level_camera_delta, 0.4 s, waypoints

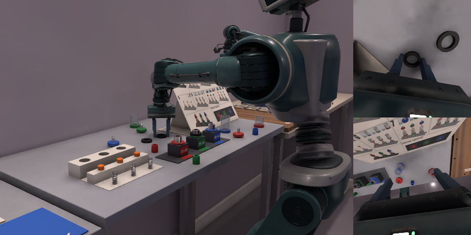R 237 189 1579, 0 100 0, 61 0 79, 110. L -61 393 1418, 0 100 0, -99 0 -14, 43. Base. Camera 406, 0 22 98, 100 0 0

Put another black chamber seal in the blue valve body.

L500488499500500500490 B500500500
